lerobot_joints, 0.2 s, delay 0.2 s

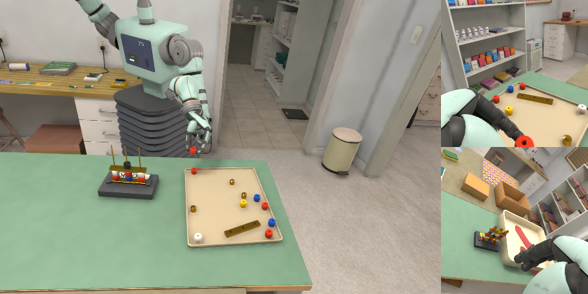R joints 151 47 -85 89 -108 112 -143, 406 4 474, 0 0 -100, 100 0 0, 81, tips 13 -10 103, 18 89 104, 3 90 105. L joints 13 23 37 132 36 -131 128, 379 545 124, 63 16 -76, 24 -97 0, 8, tips 12 -25 104, 13 -52 106, 6 -38 54. Torso joints 238. Base. Camera 882 935 536, -73 -44 -53, -56 82 9
{"right_j1.pos": 150.5, "right_j2.pos": 46.9, "right_j3.pos": -85.2, "right_j4.pos": 88.6, "right_j5.pos": -107.9, "right_j6.pos": 111.5, "right_j7.pos": -142.6, "right_grip.pos": 100, "right_thumb_x.pos": 12.6, "right_thumb_y.pos": -10.3, "right_thumb_z.pos": 103.3, "right_index_x.pos": 17.8, "right_index_y.pos": 89.0, "right_index_z.pos": 104.3, "right_middle_x.pos": 3.4, "right_middle_y.pos": 89.6, "right_middle_z.pos": 105.3, "left_j1.pos": 13.4, "left_j2.pos": 22.8, "left_j3.pos": 36.8, "left_j4.pos": 132.2, "left_j5.pos": 35.9, "left_j6.pos": -130.5, "left_j7.pos": 127.5, "left_grip.pos": 9, "left_thumb_x.pos": 12.5, "left_thumb_y.pos": -24.6, "left_thumb_z.pos": 104.5, "left_index_x.pos": 12.8, "left_index_y.pos": -51.6, "left_index_z.pos": 106.1, "left_middle_x.pos": 5.5, "left_middle_y.pos": -38.0, "left_middle_z.pos": 53.6, "t1.pos": 237.8, "forward.pos": 0.0, "left.pos": 0.0, "turn_left.pos": 0.0}

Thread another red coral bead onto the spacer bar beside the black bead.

{"right_j1.pos": 150.6, "right_j2.pos": 46.9, "right_j3.pos": -85.1, "right_j4.pos": 88.7, "right_j5.pos": -107.9, "right_j6.pos": 111.6, "right_j7.pos": -142.4, "right_grip.pos": 100, "right_thumb_x.pos": 12.6, "right_thumb_y.pos": -10.3, "right_thumb_z.pos": 103.3, "right_index_x.pos": 17.8, "right_index_y.pos": 89.0, "right_index_z.pos": 104.3, "right_middle_x.pos": 3.4, "right_middle_y.pos": 89.6, "right_middle_z.pos": 105.3, "left_j1.pos": 32.5, "left_j2.pos": 11.1, "left_j3.pos": 23.2, "left_j4.pos": 124.8, "left_j5.pos": 10.9, "left_j6.pos": -147.6, "left_j7.pos": 143.0, "left_grip.pos": 0, "left_thumb_x.pos": 13.4, "left_thumb_y.pos": -33.4, "left_thumb_z.pos": 102.4, "left_index_x.pos": 13.9, "left_index_y.pos": -42.3, "left_index_z.pos": 103.5, "left_middle_x.pos": 5.5, "left_middle_y.pos": -38.0, "left_middle_z.pos": 53.5, "t1.pos": 237.9, "forward.pos": -0.1, "left.pos": -0.1, "turn_left.pos": 0.0}
